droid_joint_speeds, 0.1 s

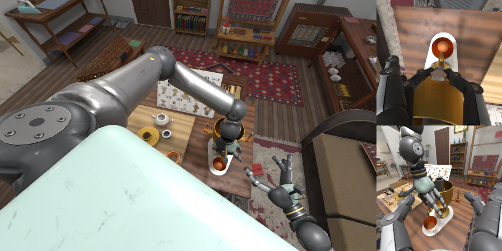R joints -28 30 -3 120 -36 12 108, 409 -95 310, 58 81 -9, 81 -58 1, 103, tips 0 -61 145, 23 102 130, 0 60 147, -23 102 129. L joints 75 23 -108 101 -63 -20 94, 439 52 168, 6 -8 -99, -33 94 -10, 19, tips 0 19 145, 23 -85 143, 0 -18 147, -23 -79 145. Torso joints 899. Base. Head 35 58. Camera 107 36 870, 43 31 -85, 57 -82 0

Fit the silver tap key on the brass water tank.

[0.00, 0.00, 0.00, 0.00, 0.00, 0.00, 0.00, 0.18, 0.000, 0.000, 0.000, 0.000, 0.000, 0.000, 0.000, 0.000, 0.000, 0.000, 0.000, 0.000, 0.05, 0.02, 0.04, 0.08, -0.07, 0.02, 0.07, 0.72, 0.000, 0.044, 0.000, 0.000, -0.032, -0.026, 0.000, -0.036, 0.000, 0.000, -0.063, -0.041, 0.001, 0.000, 0.000, 0.00, 0.00, 0.00]
